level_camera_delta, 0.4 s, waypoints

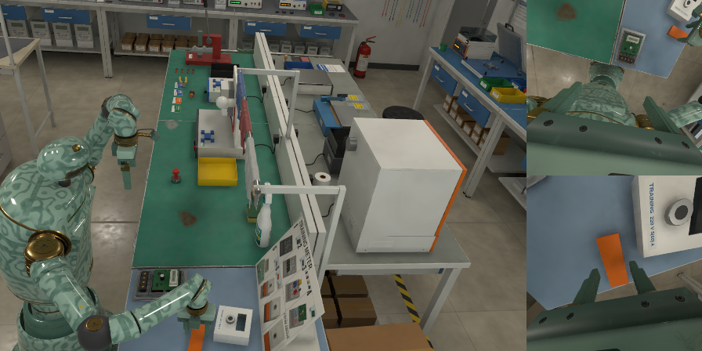R -95 1248 857, 1 100 1, 100 -1 -6, 53. L -344 853 1141, 0 100 0, 12 0 -99, 110. Base. Camera 2107, 6 58 81, 100 -9 0

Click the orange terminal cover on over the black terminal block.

R499534498500500500497 L500500500 B500500500
